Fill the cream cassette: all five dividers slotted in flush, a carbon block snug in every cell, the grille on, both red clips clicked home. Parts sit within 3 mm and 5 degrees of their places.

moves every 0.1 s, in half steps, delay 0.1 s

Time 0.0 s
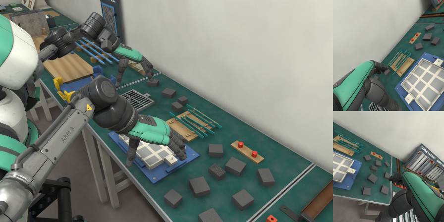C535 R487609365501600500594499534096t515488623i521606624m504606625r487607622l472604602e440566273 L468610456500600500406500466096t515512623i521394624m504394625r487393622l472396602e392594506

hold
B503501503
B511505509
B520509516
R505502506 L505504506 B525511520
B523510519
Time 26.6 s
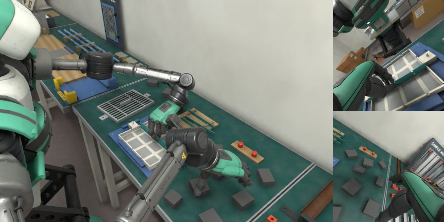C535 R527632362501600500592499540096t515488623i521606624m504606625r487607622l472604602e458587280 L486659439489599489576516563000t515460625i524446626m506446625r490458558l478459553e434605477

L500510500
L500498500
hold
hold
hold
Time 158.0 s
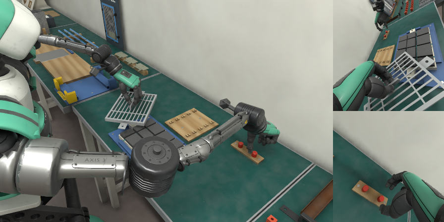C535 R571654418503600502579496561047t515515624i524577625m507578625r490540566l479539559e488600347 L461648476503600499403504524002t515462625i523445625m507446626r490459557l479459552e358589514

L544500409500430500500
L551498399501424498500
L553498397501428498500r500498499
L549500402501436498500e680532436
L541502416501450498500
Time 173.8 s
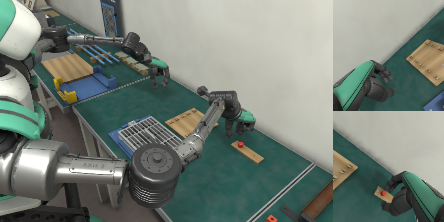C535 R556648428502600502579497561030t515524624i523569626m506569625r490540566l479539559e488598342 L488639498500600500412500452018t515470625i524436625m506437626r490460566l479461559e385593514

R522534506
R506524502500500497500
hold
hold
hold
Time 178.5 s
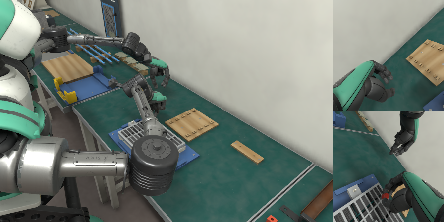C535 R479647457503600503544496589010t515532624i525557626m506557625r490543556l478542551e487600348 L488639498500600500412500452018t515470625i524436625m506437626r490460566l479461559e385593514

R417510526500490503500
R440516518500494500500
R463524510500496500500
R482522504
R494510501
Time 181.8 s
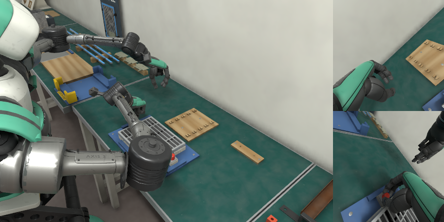C535 R462656462501600505537495593007t516534624i524555625m506556624r490543556l478542551e484607357 L488639497500600500412500452018t515470625i524436625m506437626r490460566l479461559e385593514

R500502500497502500500t501500500i500499500m500499500 L465486514t500510500i499491500m500490500
R502502501t500499500i500501500m500501500 L447476521t500515500i500486500m500485500
R499502502t500499500i500501500m499502500 L437472521t500517500i500483500m500483500
Rt500500499i500502500m500503500 L434470519
Rt500499499i500503500m500503500 L441474516t500507499
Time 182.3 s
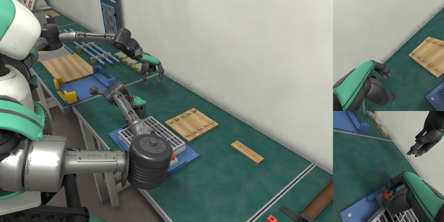C535 R462656462501600504538496592012t516530624i524557625m506557625r490543556l478542551e484607358 L479635501500600500412500452046t515483625i524423626m506423626r490460566l479461559e375591515

Rt500494500i500511500m500509500r500498503l500498503 L452480515t500503499
R500496500t499488500i500515500m500515500r500499503l500499503 L465486511
R501480498t499485501i500518500m500518501r500498507l501498506 L479490505
R501456498t500483500i500518500m501518500l500500504
R504432495t500489500r500500504l500500503
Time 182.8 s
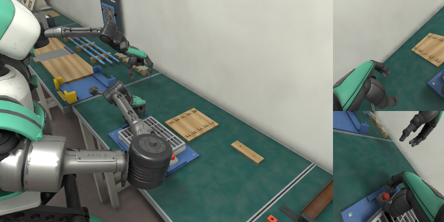C535 R462655462501600504538496592037t515520624i524572626m506573625r490542560l478541554e484607357 L467630504500600500412500452059t515490624i524416625m506416626r490460566l479461559e363588515

R507416488r500500502l500500502e513456492
R519408467m500502500r500500502e517450470
R530410445e517454446 L500500500
R542434419l500500501e515470415
R551464399r500499501e508484390
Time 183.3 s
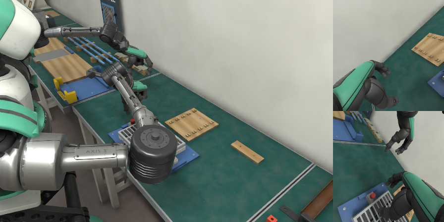C535 R465635456501600504538496592060t515509624i524584625m506584625r490541565l478540558e488597352 L467630504500600499412500452060t515490624i524416625m506416626r490460566l479461559e363588515

R557486388l500499501
R558496386499498502500
R558502386l501499501
R558502389
R555502394
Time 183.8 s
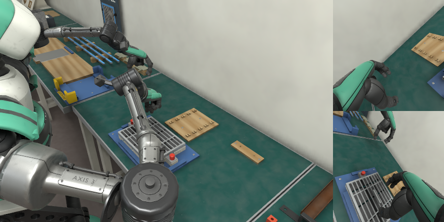C535 R479630429501600505537495593060t515509624i524584625m506584625r490540566l478539559e486595321 L467630504500600499412500452060t515490624i524416625m506416626r490460566l479461559e363588515

R549502402e451484400
R543500417
R536500430
R527500446
R522500459
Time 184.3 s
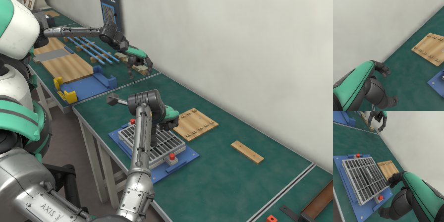C535 R491630405501600504537496593060t515509624i524584625m506584625r490540566l479539560e474592297 L467630504500600500412500452060t515490624i524416625m506416626r490460566l479461559e363588515

R514500478
hold
hold
hold
hold
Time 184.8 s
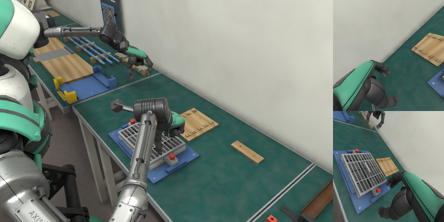C535 R494630400501600504537496593060t515509624i524584625m506584625r490540566l479539560e471592292 L467630504500600500412500452060t515490624i524416625m506416626r490460566l479461559e363588515

hold
hold
hold
hold
hold
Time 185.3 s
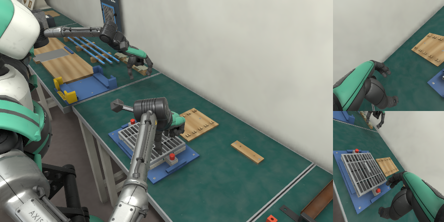C535 R494630400501600504537496593060t515509624i524584625m506584625r490540566l479539560e471592292 L467630504500600500412500452060t515490624i524416625m506416626r490460566l479461559e363588515

hold
hold
hold
hold
hold
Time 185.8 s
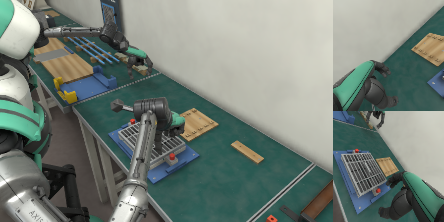C535 R494630400501600504537496593060t515509624i524584625m506584625r490540566l479539560e471592292 L467630504500600500412500452060t515490624i524416625m506416626r490460566l479461559e363588515

done
